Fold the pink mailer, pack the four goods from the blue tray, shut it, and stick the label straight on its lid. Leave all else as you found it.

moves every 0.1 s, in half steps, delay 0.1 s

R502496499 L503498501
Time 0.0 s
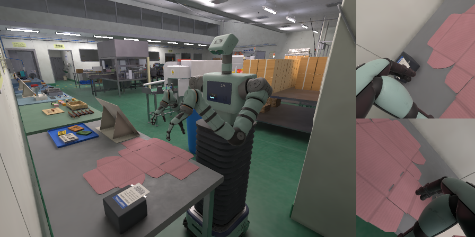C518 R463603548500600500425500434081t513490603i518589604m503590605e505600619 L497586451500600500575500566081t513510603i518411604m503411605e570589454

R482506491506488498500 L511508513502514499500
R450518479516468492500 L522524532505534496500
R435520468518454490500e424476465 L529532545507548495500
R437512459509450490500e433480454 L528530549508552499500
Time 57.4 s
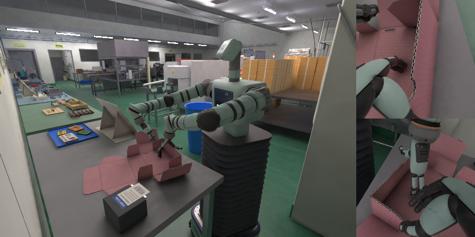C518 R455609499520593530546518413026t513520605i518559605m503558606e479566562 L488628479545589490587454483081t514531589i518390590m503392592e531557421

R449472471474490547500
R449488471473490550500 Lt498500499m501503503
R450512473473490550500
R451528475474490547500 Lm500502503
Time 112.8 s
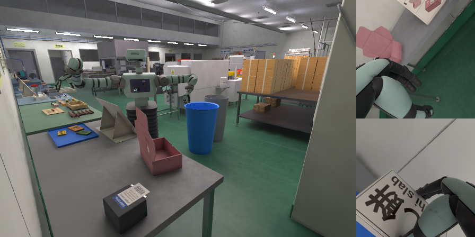C518 R302546558499600498432498427081t512487602i518588605m503586606e288542631 L519587631514598490560500580034t513484604i518437605m503438605e535543725

B514524494
B517528493
B520532492
B522536491
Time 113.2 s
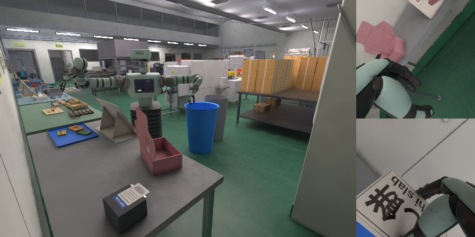C518 R313546556498600498431498428081t512487602i518588605m503586606e300542629 L531587624514598489562500579034t513484604i518437605m503438605e549543718

B524540490
B526543489
B528545489
Rt500530504i499486503m501491500 B530549489
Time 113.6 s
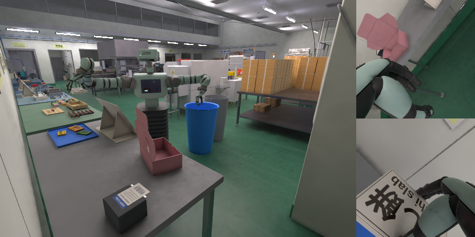C518 R329546552498600498428498430081t512487602i518588605m503586606e318542625 L550587613514598489564500577034t513484604i518437605m503438605e570543706

B531552488
B532553487
B534555486
B536558486
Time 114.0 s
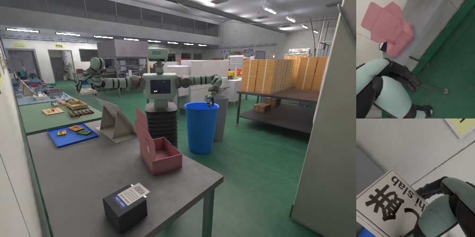C518 R349546546498600498425498433081t512487602i518588604m504586606e341542619 L572587598513598488567500574034t513484604i518437605m503438605e596543690

B537560485
B537560485
Rt502530504 B537561485
B538562485
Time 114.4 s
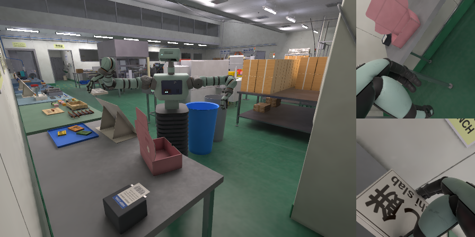C518 R369546539498600499423498436081t512487602i518588604m504586606e367542612 L594587582513598488570500571034t513484604i518437605m503438605e626543670

B538562485
B538562485
B538561485
B537561485
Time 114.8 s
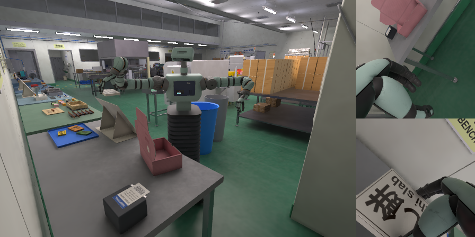C518 R392546530498600499420497440081t512487602i518588604m504586606e394542603 L619587562512598487574500568034t513484604i518437605m503438605e654543649

B537560485
B536559485
B535557486
B534555487
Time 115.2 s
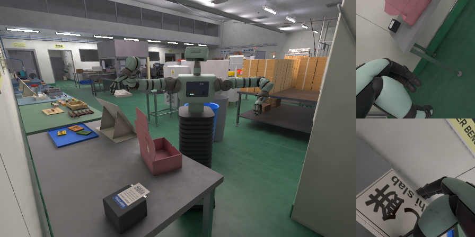C518 R414546520498600499417498444081t512487602i518588604m504586606e418542593 L641587542511598487577500564034t513484604i518437605m503438605e681543628

B533553487
B531551487
B529548488
B528546489
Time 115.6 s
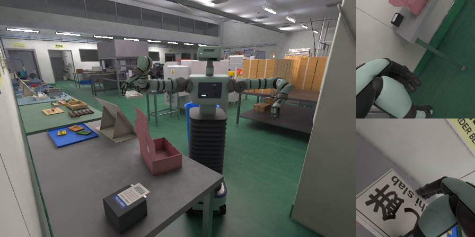C518 R433546511498600499415497447081t512487602i518588604m504586606e439542584 L661587523511598486579500561034t513484604i518437605m503438605e703543608

B526543490
B523539491
B521535491
B519531492
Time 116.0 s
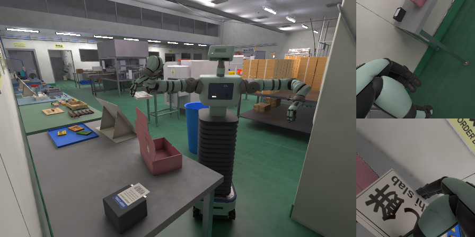C518 R447546503498600499413497450081t513487602i518588604m504586606e455542576 L676587508510598486581500559034t513484604i518437605m503438605e719543592

B517527493
B515524494
B512520495
B509515496
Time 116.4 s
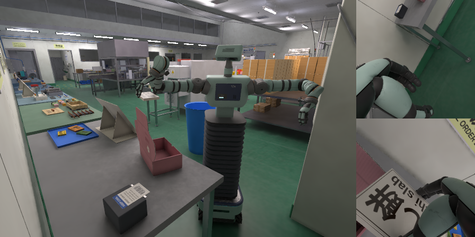C518 R457546497498600499412497452081t513487602i518588604m504586606e465542571 L685587497510598486582500557034t513484604i518437605m503438605e729543582

B506511498
B504507499
hold
hold
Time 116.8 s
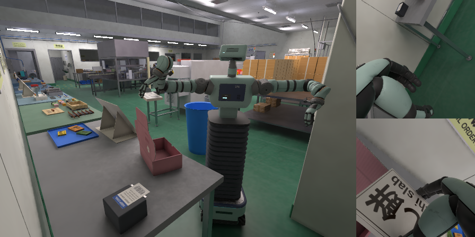C518 R459545496498600499412497452081t513487602i518588604m504586606e468542570 L688587495510598486583500556034t513484604i518437605m503438605e732543579

R499502498
R521522476
R546544450
R556552436500502500500
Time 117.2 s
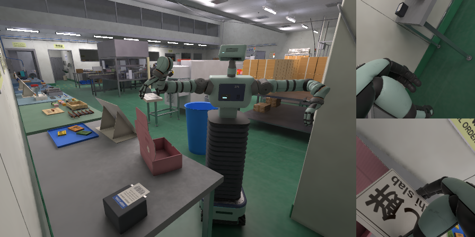C518 R462550492498600499412498452081t513487602i518588604m504586606e470545564 L687587495510598485583500556034t513484604i518437605m503438605e732543579

R556554436
R554554438e539542442
R551554441
R547556447498502501500
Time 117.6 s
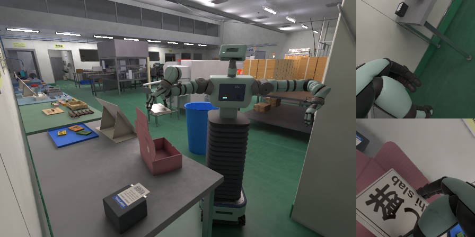C518 R474563477498600500412498453081t513488602i518588604m504586606e478553551 L687587495510598486583500556034t513484604i518437605m503438605e732543579

R538560457
R514574486
R487586517
R475590532
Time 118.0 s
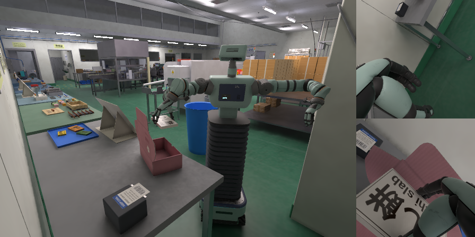C518 R480579470497600499411497454081t513488602i518588604m504586606e480562551 L688587495510598486583500556034t513484604i518437605m503438605e732543580

R473590533
R476588523
R481586513
R483586506
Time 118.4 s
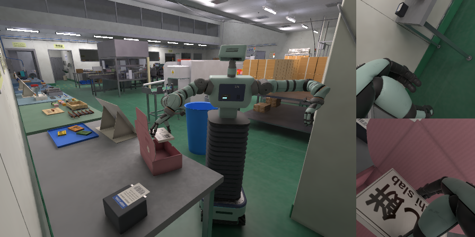C518 R474602475498600499411498454081t513488602i518588604m504586605e478571559 L687587495510598486583500556034t513484604i518437605m503438605e732543579

R486582503
R492576503
R497574503
R499572503
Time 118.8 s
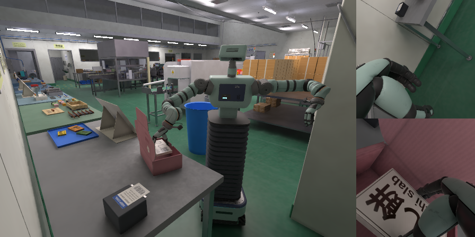C518 R472621476498600499411498454081t513488602i518589604m504586605e480578561 L687587495510598486583500556034t513484604i518437605m503438605e732543579

R501568502
R499550503
R499530503
R501510502
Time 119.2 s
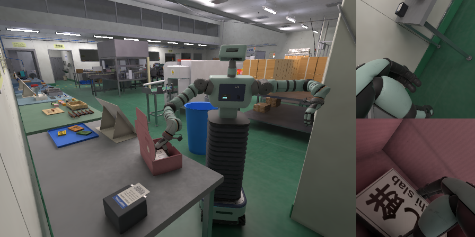C518 R471633475498600499411497454081t513488602i518589604m504586605e482582561 L687587495510598486583500556034t513484604i518437605m503438605e732543579

hold
hold
hold
R501504502t500515503i500492502m500495500
Rt501500500i500501500m500500501
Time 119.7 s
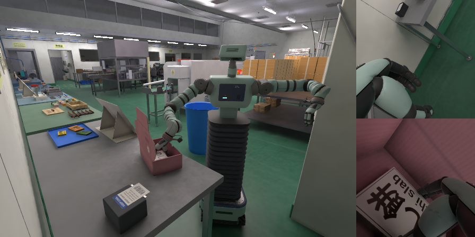C518 R472633476497600499411497454081t513488602i518590604m504588605e482582561 L688587495510598486583500556034t513484604i518437605m503438605e732543579

Rt500499500m500501500
Rt500498499i500501499m500501500
Rt500499499i500502499m500502499
Rt500499499m500503499
Rt500495497i500509495m500509496
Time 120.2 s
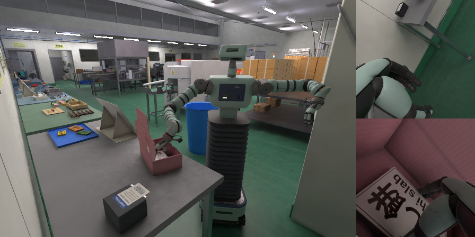C518 R472633476497600499411497454081t513484601i518592603m504589605e482582561 L688587495510598486583500556034t513484604i518437605m503438605e732543579

Rt500494497i500512493m500511495
Rt500495497i500512491m500507496
Rt500499499i500505496m500501499
Rt500503501i500496501
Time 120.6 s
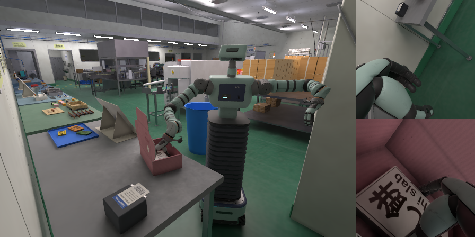C518 R472634476498600499411497454081t513478598i518602598m504599600e482583561 L687587495510598486583500556034t513484604i518437605m503438605e732543579

Rt502503501i500494503
Rt502502501m500499501
hold
hold
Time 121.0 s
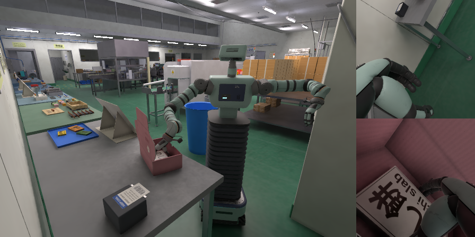C518 R472634476498600499411497454081t515482599i518596600m504597601e482583561 L687587495510598486583500556034t513484604i518437605m503438605e732543579

hold
Rt499500500
hold
R499482503t498500500
R499456503
R501428502e485472499
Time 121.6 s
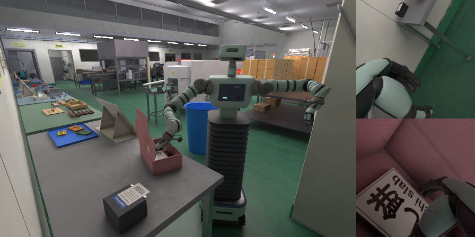C518 R472630476498600499411497454081t513482599i518596600m504597601e481581561 L687587495510598486583500556034t513484604i518437605m503438605e732543579

R501408504e483464495
R505400507500494500500e481464500
R508402510500484500500e477462508
R509406514502476499500
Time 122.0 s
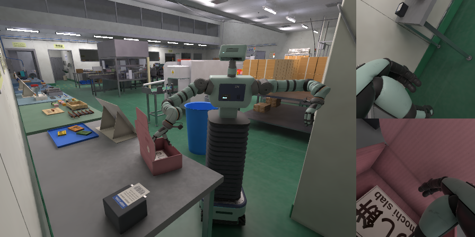C518 R473609477497600498414497449081t513482599i518596600m504597601e477573563 L687587495510598486583500556034t513484604i518437605m503438605e732543579

R510408518502470499500
R513410519499466498500
R513410519499464498500
R508416516502464499500
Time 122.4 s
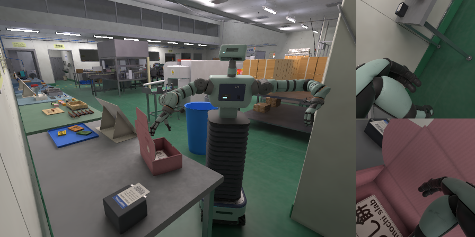C518 R476587480498600497432497427081t513482599i518596600m504597601e471564568 L687587495510598486583500556034t513484604i518437605m503438605e732543579

R500422513502466499500
R494426508500466500500
R493426505500464500500
R491426505500464500500
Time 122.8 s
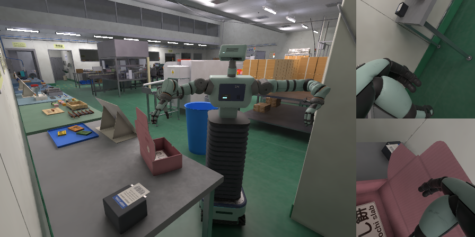C518 R475571482498600498454497411081t513482599i518596600m504597601e468556570 L687587495510598486583500556034t513484604i518437605m503438605e732543579

R492428507499466498500
R494428506499466498500
R494428506500466500500
R494428506500466500500
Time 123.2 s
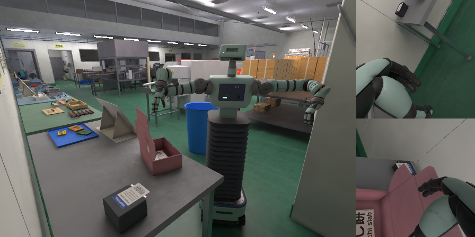C518 R473557483499600497476497403081t513482599i518596600m504597601e468550570 L687587495510598486583500556034t513484604i518437605m503438605e732543579

R494428506500466500500e508478476
R494444506500474500500
R498472505500488500500
hold
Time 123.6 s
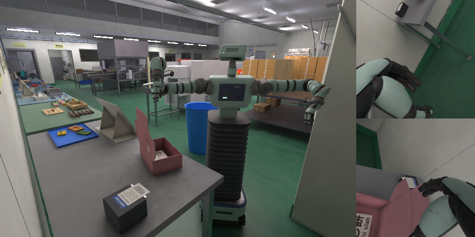C518 R472546483500600497495497400081t513482599i518596600m504597601e469546567 L687587495510598486583500556034t513484604i518437605m503438605e732543579

hold
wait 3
R501500502
hold
R501498502
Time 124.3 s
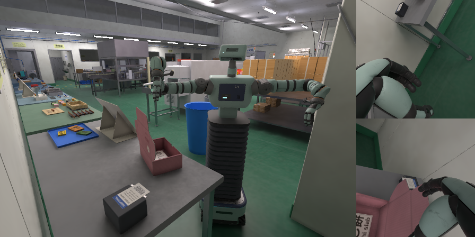C518 R473547483500600497495497400081t513482599i518596600m504597601e469546567 L687587495510598486583500556034t513484604i518437605m503438605e732543579

hold
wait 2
B501497498
B501490495
B502483492
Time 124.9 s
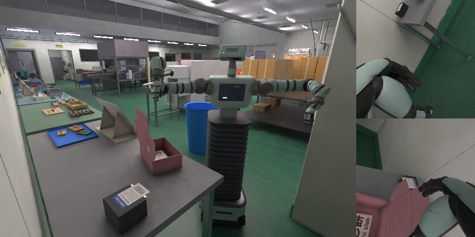C518 R472546484500600497494497400081t513482599i518596600m504597601e466546568 L687587495510598486583500556034t513484604i518437605m503438605e730543578

B502476488
B503469485
B504463482
B504457479
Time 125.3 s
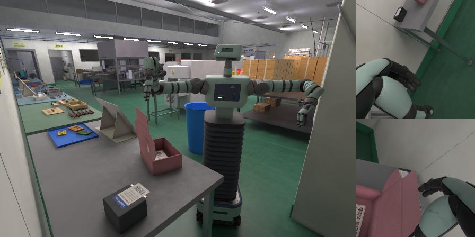C518 R451547490500600497489497401081t513482599i518596600m504597601e452546574 L667587491509598485585500552034t513484604i518437605m503438605e716542572

B504452476
B504447473
B505442471
B505438470
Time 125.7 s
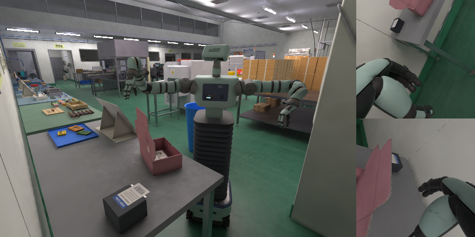C518 R424546501499600498482497402081t513482599i518596600m504597601e426546587 L639587487508598485589500546034t513484604i518437605m503438605e689543564

B505435468
B505433467
B505431466
B505430466
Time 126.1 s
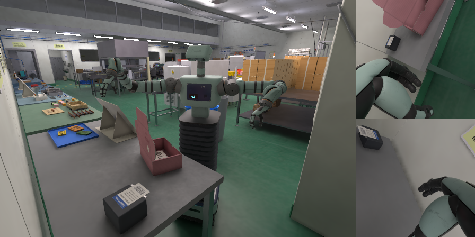C518 R380547523499600498471497404081t513482599i518596600m504597601e396546606 L591587485506598484593500536034t513484604i518437605m503438605e655543556

B506430466
B506431465
B505431466
B505433467
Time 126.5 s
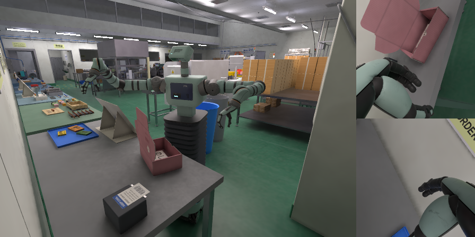C518 R341547548499600498461497408081t513482599i518596600m504597601e366546629 L548587487505598483597500525034t513484604i518437605m503438605e618543552

B505436468
B505439470
B505443472
B504448474
